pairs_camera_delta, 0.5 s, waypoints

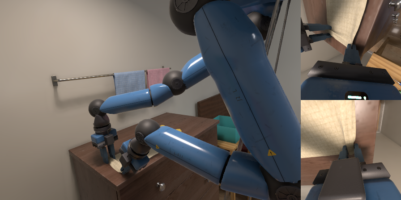R -176 250 721, 14 97 22, -69 25 -68, 23. L -90 252 615, -38 72 59, 61 67 -43, 2. Base. Camera 558, -10 -98 -18

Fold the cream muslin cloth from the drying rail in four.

R: position x=+6 y=+0 z=+6 rotation rx=+0.7 ry=+0.1 rz=-0.8 grip=-10 | L: position x=+0 y=-1 z=+0 rotation rx=-0.1 ry=+0.0 rz=+0.0 grip=-2 | base forward=+0 left=-1 turn_left=+0.0
